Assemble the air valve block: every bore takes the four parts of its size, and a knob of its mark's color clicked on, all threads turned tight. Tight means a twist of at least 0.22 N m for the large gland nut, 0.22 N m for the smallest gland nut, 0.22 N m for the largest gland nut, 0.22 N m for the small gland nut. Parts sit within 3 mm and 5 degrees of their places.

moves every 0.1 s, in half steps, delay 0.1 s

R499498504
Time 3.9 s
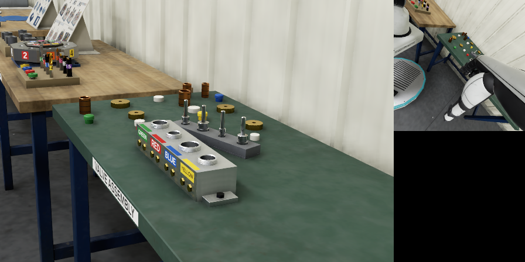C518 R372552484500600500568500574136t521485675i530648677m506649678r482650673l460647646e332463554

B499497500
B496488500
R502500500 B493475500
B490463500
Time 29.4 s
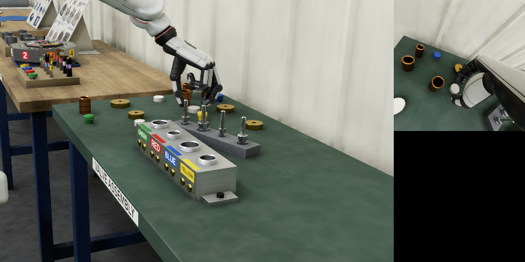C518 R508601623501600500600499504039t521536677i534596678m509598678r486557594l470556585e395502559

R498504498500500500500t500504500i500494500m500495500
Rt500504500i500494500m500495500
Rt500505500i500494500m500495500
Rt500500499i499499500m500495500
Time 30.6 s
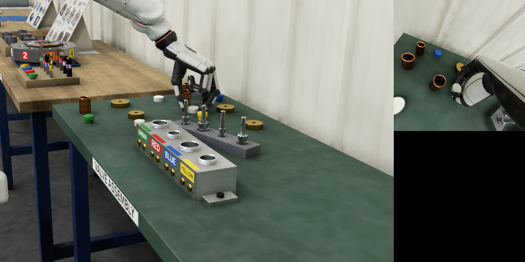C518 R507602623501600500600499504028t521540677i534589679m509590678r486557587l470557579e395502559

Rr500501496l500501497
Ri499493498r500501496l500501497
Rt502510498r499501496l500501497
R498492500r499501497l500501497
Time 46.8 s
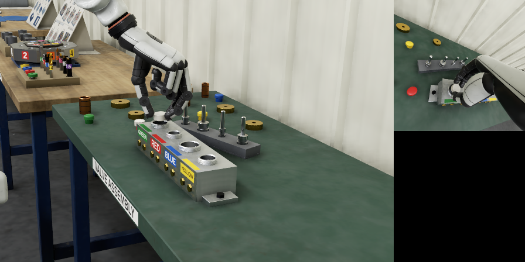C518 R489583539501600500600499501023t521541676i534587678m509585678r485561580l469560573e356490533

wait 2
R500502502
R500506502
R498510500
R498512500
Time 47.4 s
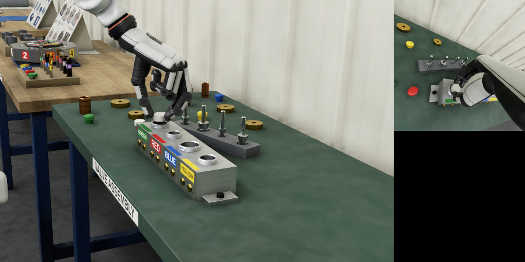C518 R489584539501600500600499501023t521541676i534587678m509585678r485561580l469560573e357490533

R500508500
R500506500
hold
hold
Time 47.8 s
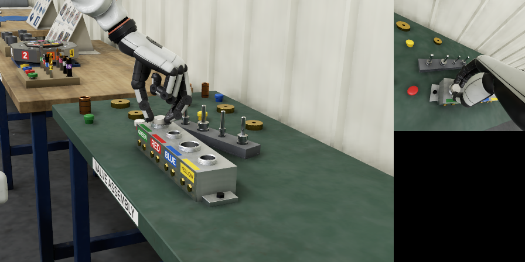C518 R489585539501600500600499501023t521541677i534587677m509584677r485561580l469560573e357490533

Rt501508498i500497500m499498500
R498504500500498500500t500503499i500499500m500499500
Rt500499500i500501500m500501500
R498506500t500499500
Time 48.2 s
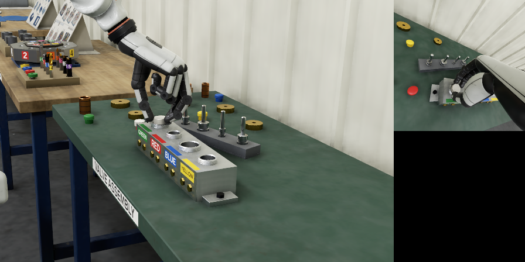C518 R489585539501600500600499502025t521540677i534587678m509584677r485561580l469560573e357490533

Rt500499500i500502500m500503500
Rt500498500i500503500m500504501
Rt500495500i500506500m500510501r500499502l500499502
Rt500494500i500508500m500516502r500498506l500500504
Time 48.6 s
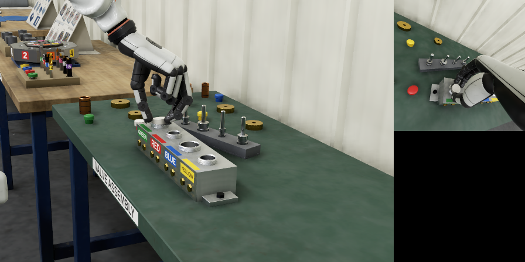C518 R489586539501600500600499501031t521537677i534591678m509587676r485560580l468559573e357490533

Rt500498500m500517502r500498505l501498505
Rm500506501r500498509l502497508
Ri500501500m500498500l501497505
Rt500499500i500502500m500498500r500499506l501498504
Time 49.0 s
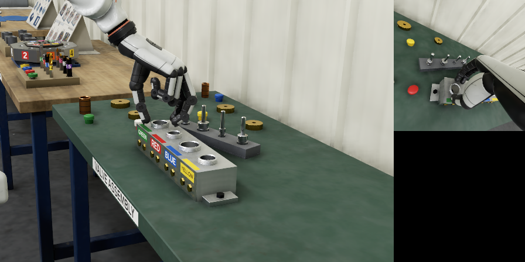C518 R489586539501600500600499501044t521534677i534597678m509601678r486558589l470556581e357490533

R500494502t500499500r500500503l500500502
R497490508r500500502l501500502
R491488521
R485488538
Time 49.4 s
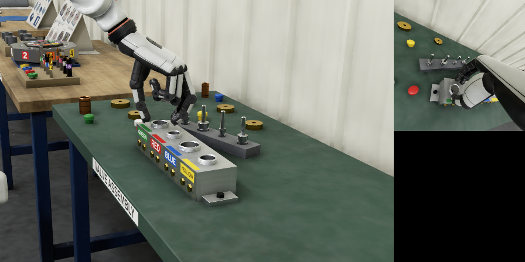C518 R489585540501600500600499501044t521534677i534599678m509600678r486557593l470556584e356490533

R478492560
R472496577500498500500
R468502589
R466510594
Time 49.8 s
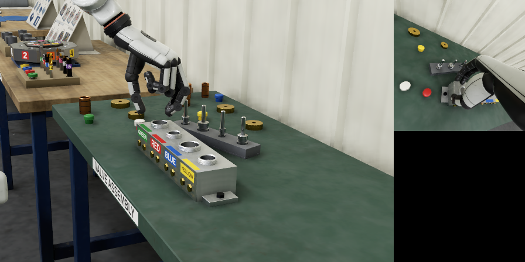C518 R484584554501600500600499502044t521534677i534599678m509600678r486557593l470555584e352491531

R466516594
R466522592502498502500
R469530583
R475534571
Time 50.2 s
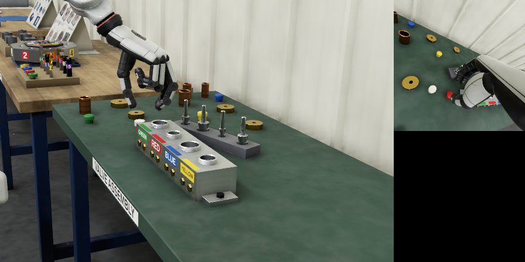C518 R476588574501600499600499502045t521534677i534599678m509600678r486557593l470555584e353491530

R481534554
R487532537
R491526519
R495518507
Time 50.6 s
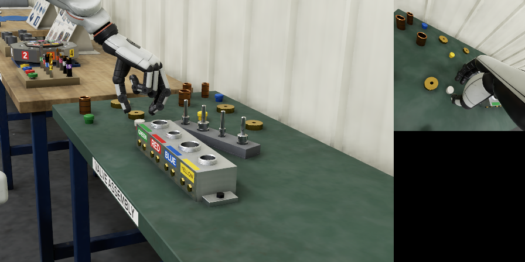C518 R472595585501600500600499503045t521534677i534599678m509600678r486557593l470555584e357490531

R498510500
R500504498
hold
R500500500
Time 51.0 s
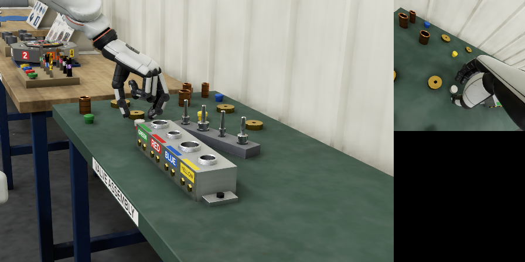C518 R472597585500600500600500503045t521534677i534599678m509600678r486557593l470555584e357490532

hold
hold
R500512500t500503500i500498500m500497500
R500524500t500506500i500496500m500494500
R500524500i500496500
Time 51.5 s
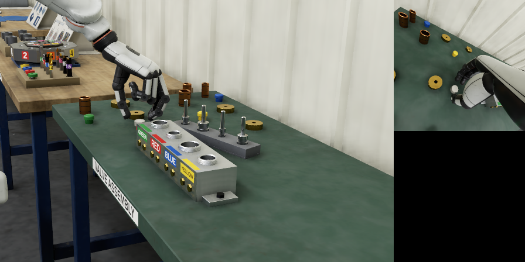C518 R472600585500600500600500503039t521536677i534597678m509597678r486557593l470555584e359490533

R500514500t500505500i500496500m500494500
Rt500504500i500496500m500494500
R500502500t500504500i500496500m500494500
Rt500504500i500496500m500494500
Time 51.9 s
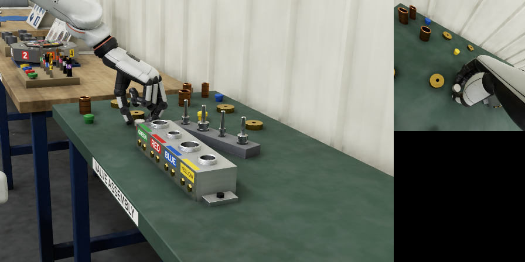C518 R472602586500600500600500503027t521542677i534591678m509589678r486557593l470555584e360490533

Rt500505500i500496500m500494500
Rt500505500i500496501m500494500
Rt500500499i500496500m500500499
Ri500494500
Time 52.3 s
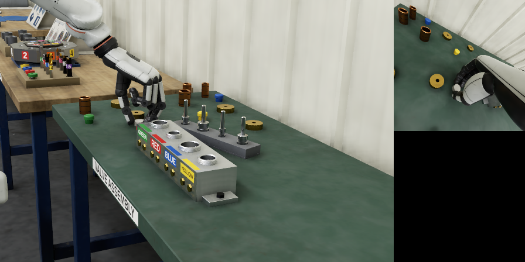C518 R472602586500600500600500503022t522543677i534586678m509586679r486557593l470555584e360490533

Ri500493500
Rt500505499i499499499m500496499
Rt501511499i499499499m500495499r500500497l500500498
Rt501509499i499500499r500500496l501500496
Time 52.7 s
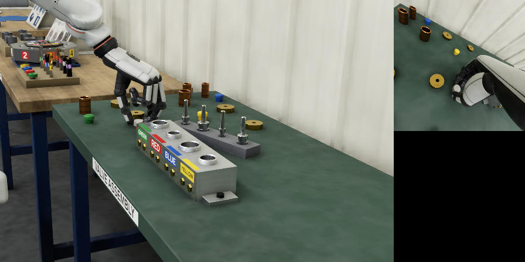C518 R472602586500600500600500503020t521544677i534585678m509585678r486557593l470555584e360490533

Rt501508498i500497499r500500496
Rt500508498r500500496l501501496
Rr500501496l501501496
R498498498r500501496
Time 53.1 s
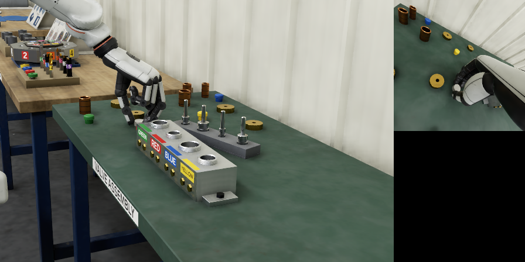C518 R472602586500600500600500503019t522544677i534585678m509585678r486557587l470556578e360490533

R498494498m500495498r500501496l500501497
R500486498
R503468492i499497499r500501497l500501497
R509452481
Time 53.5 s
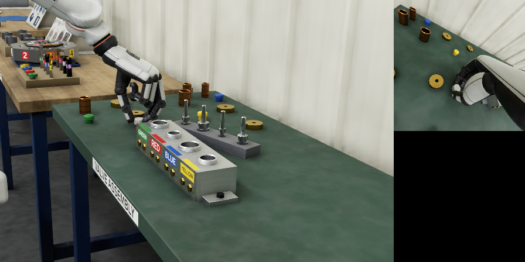C518 R472598585500600500600500503020t522544677i534585678m509585678r486558583l470558575e358490532

R515444460t501508498r499502498l500501498
R524440441
R532444423
R538452412t500509498i499496499m499495498r500501498l500501500
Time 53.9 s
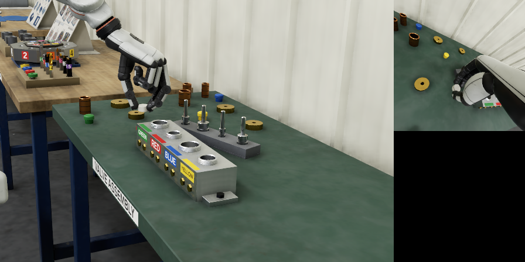C518 R478585570500600501600500503020t522544677i534585678m509585678r485560581l469559573e353491530

R541462404t500510498
R541468400t500511497i499495498m499494497r500501499
R541474398498502498500r500501499
R541478398m500494498
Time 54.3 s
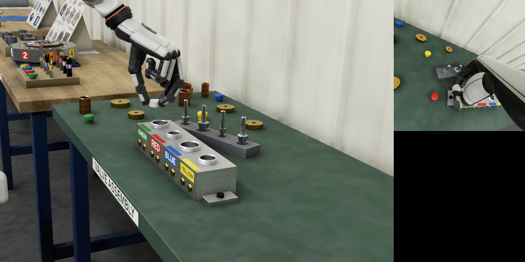C518 R487579552501600501600499503019t522545677i534585678m508584677r486561580l469560573e354491532

R539484400498502500500
R541488398
R542490396
R541492398
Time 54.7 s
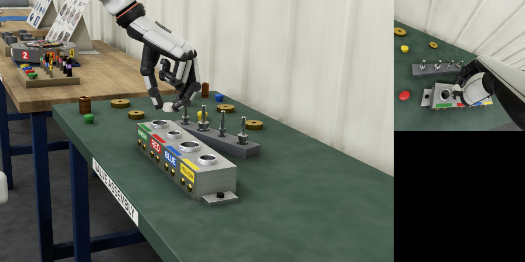C518 R496576530500600501600500502019t522545677i534585678m509585678r486561580l469560573e362490532

R541496398498502498500
R541500398
R541504400
R541506400
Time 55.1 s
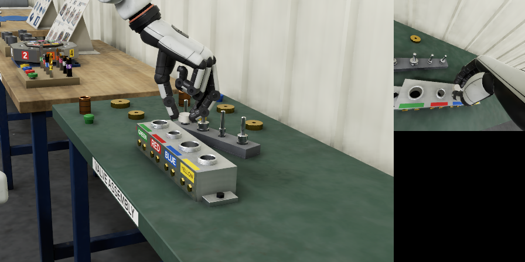C518 R507576505500600501600500501019t522545677i534585678m509585678r486561580l469560573e375492528

R536512408498502500500
R533516418
R526518437
R518520452
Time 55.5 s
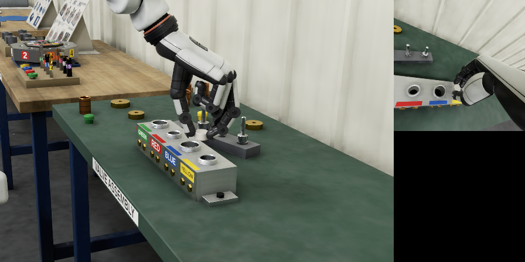C518 R513579489500600501600500501019t522545677i534585678m509585678r486561580l469560573e386496521

R510518471
R506514489
R500508498
Rt500507498i500497499m500495498
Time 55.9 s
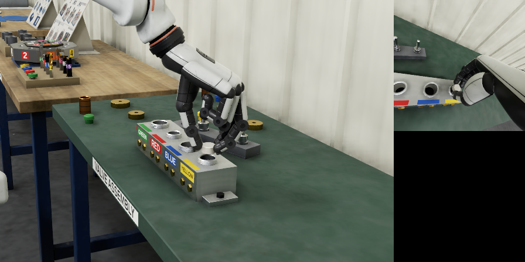C518 R515583485500600501600500501019t522545677i534585678m509585678r486561580l469560573e389497519

R498500502
hold
hold
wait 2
R498502500
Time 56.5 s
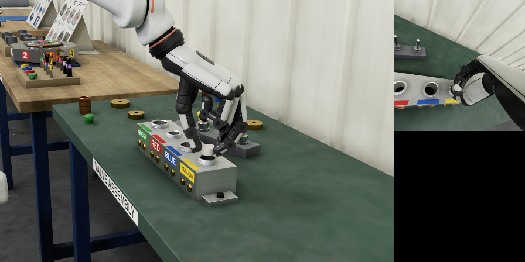C518 R515583485500600500600500501019t522544677i534585678m509584678r486561580l469560573e389497519

R498508500
R498510500
R498510502
R498506502
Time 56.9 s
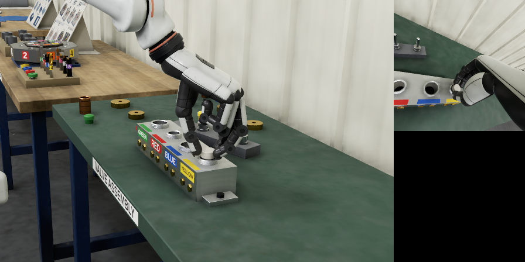C518 R515585485501600500600499501019t522544677i534585678m509584678r486561580l469560573e389497519

R498504502
R498504502t500509498
Rt500511497m500495498
Ri499496499m500494498
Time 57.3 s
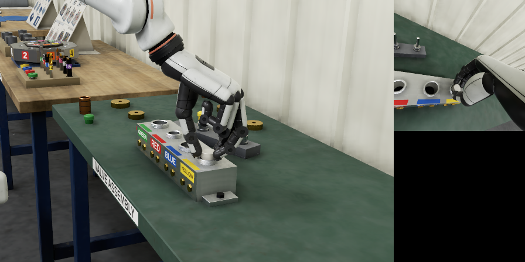C518 R515585485501600500600499501019t522544677i534585678m509584677r486561580l469560573e390497519

Rl501500500
R498498502500500500500
hold
hold
hold
